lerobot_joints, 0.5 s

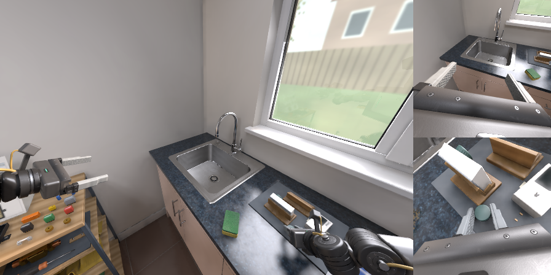R joints 76 62 -114 127 -15 -59 -67, 505 -323 26, 72 3 -70, 4 -100 0, 35. L joints 1 68 39 135 -65 -2 -91, 473 404 330, 83 -43 -35, -52 -83 -19, 110. Torso joints 813. Base. Camera 141 7 628, 89 6 -45, 7 -100 0
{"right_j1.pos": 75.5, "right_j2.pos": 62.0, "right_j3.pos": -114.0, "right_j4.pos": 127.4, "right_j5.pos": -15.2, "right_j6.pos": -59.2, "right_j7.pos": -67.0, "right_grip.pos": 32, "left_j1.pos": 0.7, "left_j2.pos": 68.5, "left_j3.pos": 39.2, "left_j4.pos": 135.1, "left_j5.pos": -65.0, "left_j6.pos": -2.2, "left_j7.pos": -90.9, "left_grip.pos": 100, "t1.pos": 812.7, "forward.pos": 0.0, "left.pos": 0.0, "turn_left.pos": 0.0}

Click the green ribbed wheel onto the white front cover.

{"right_j1.pos": 82.5, "right_j2.pos": 65.3, "right_j3.pos": -115.7, "right_j4.pos": 129.2, "right_j5.pos": -22.4, "right_j6.pos": -55.6, "right_j7.pos": -61.6, "right_grip.pos": 0, "left_j1.pos": 0.7, "left_j2.pos": 68.4, "left_j3.pos": 39.4, "left_j4.pos": 135.2, "left_j5.pos": -65.1, "left_j6.pos": -2.2, "left_j7.pos": -90.8, "left_grip.pos": 100, "t1.pos": 812.8, "forward.pos": 0.1, "left.pos": 0.0, "turn_left.pos": 0.0}
